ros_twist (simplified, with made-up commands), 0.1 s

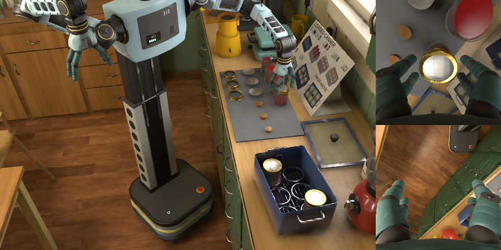R 264 -394 1410, 0 0 -100, 0 100 0, 112, tips 19 -66 131, 19 66 131, -19 66 131, -19 -66 131. L 449 405 1014, 1 0 -100, 8 100 0, 75, tips 18 45 131, 19 -45 131, -19 -46 131, -19 45 131. Base. Camera 1361 -822 2081, -61 45 -65, 64 76 -8

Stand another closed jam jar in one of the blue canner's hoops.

right_twist: {linear: {x: 0.000, y: 0.000, z: 0.000}, angular: {x: 0.00, y: 0.00, z: 0.00}}
right_gripper: {position: 0.112}
right_thumb: {thumb_x: 0.000, thumb_y: 0.000, thumb_z: 0.000}
right_index: {index_x: 0.000, index_y: 0.000, index_z: 0.000}
right_middle: {middle_x: 0.000, middle_y: 0.000, middle_z: 0.000}
right_ring: {ring_x: 0.000, ring_y: 0.000, ring_z: 0.000}
left_twist: {linear: {x: 0.004, y: -0.004, z: -0.006}, angular: {x: 0.00, y: 0.00, z: 0.00}}
left_gripper: {position: 0.074}
left_thumb: {thumb_x: 0.000, thumb_y: 0.000, thumb_z: 0.000}
left_index: {index_x: 0.000, index_y: 0.000, index_z: 0.000}
left_middle: {middle_x: 0.000, middle_y: 0.000, middle_z: 0.000}
left_ring: {ring_x: 0.000, ring_y: 0.000, ring_z: 0.000}
cmd_vel: {linear: {x: 0.000, y: 0.000}, angular: {z: 0.00}}
